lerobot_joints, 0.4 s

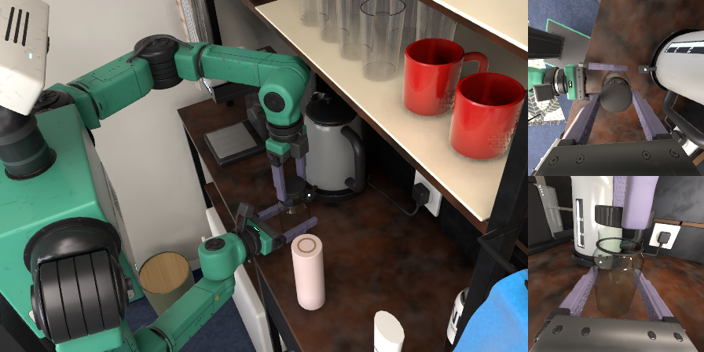R joints -12 -5 -34 82 -110 -18 -77, 474 88 52, 93 30 -21, 31 -95 0, 68. L joints 87 34 -89 83 -92 89 166, 460 83 151, 0 -1 -100, 88 47 0, 58. Torso joints 822. Camera 196 -606 864, 21 70 -68, 91 -39 -12
{"right_j1.pos": -12.4, "right_j2.pos": -5.4, "right_j3.pos": -34.2, "right_j4.pos": 81.8, "right_j5.pos": -110.1, "right_j6.pos": -17.8, "right_j7.pos": -77.2, "right_grip.pos": 85, "left_j1.pos": 87.2, "left_j2.pos": 34.5, "left_j3.pos": -88.6, "left_j4.pos": 83.1, "left_j5.pos": -92.1, "left_j6.pos": 89.2, "left_j7.pos": 166.5, "left_grip.pos": 73, "t1.pos": 822.0}

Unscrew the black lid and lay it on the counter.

{"right_j1.pos": -12.5, "right_j2.pos": -5.4, "right_j3.pos": -34.2, "right_j4.pos": 81.9, "right_j5.pos": -110.1, "right_j6.pos": -17.9, "right_j7.pos": -77.3, "right_grip.pos": 72, "left_j1.pos": 87.2, "left_j2.pos": 45.2, "left_j3.pos": -88.2, "left_j4.pos": 91.6, "left_j5.pos": -91.8, "left_j6.pos": 89.7, "left_j7.pos": 155.9, "left_grip.pos": 61, "t1.pos": 822.0}
